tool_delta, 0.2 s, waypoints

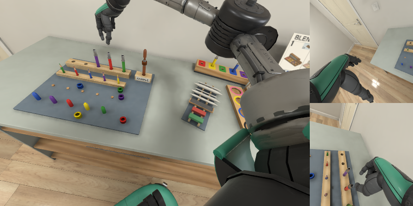R -182 239 535, -9 99 -10, -69 1 72, 15, tips 15 26 124, 15 68 126, 6 43 74, -10 40 66, -22 39 59. L -451 -81 96, 0 100 0, 76 0 -65, 96, tips 15 12 123, 21 -106 124, 4 -106 125, -13 -107 122, -28 -104 102. Base. Head -32 39. Camera 1208, 9 76 64, 99 -12 0

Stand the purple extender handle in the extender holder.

R528525520501500490500t500499500i499500499m500500500r500500500l500500500 L500500500 B500500500 E500500
